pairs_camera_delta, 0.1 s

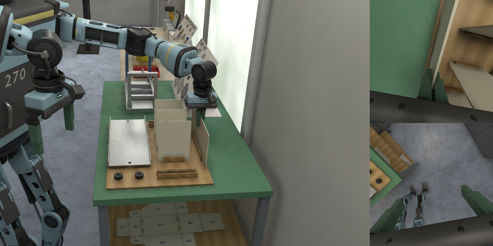R -303 31 890, -5 89 45, -31 42 -86, 110. L 57 1 1461, -6 89 45, -99 2 -16, 2. Base. Camera 772, 5 -89 -45

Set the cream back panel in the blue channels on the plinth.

R: position x=+0 y=+0 z=+0 | L: position x=+0 y=-5 z=-3 rotation rx=+0.1 ry=-0.1 rz=-0.1 grip=-2 | base forward=+0 left=+0 turn_left=+0.0
